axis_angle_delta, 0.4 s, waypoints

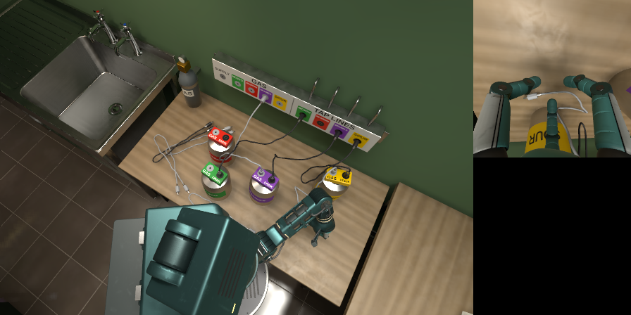R 420 152 102, -7 6 -100, -49 87 8, 45, tips 0 -30 152, 27 15 152, -27 16 153. Base. Camera 113 -41 1293, 1 41 -91, 100 -8 -2

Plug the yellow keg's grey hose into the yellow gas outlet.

position: 0.1 0.4 0.3; rotation: -0.46 0.47 0.75 8.2; gripper: 4.6; thumb: 0.0 -0.1 0.0; index: 0.0 0.0 0.0; middle: 0.0 0.0 0.0
base: 0.0 0.0 0.0
